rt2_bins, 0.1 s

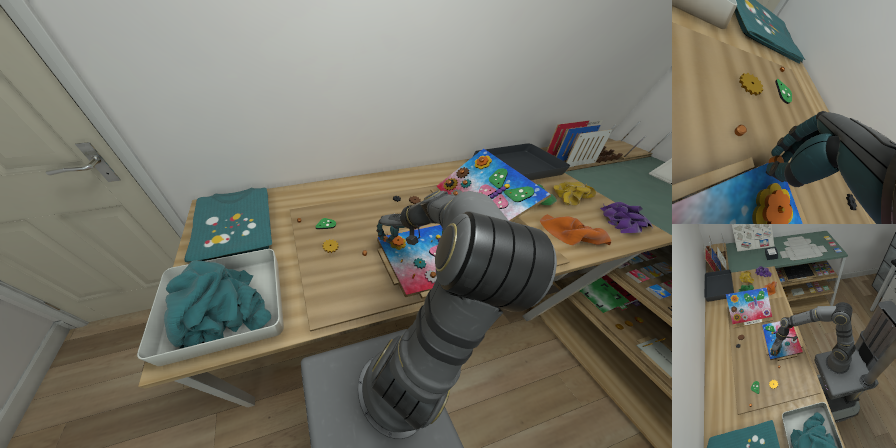R 425 -129 79, 0 0 -100, 84 54 0, 8, tips 13 29 105, 18 49 105, 4 51 106. Base. Camera 17 138 623, 67 -17 -72, -25 -97 0

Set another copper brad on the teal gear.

0 114 115 128 128 128 134 255 128 128 128 128 128 128 128 128 128 128 128 128
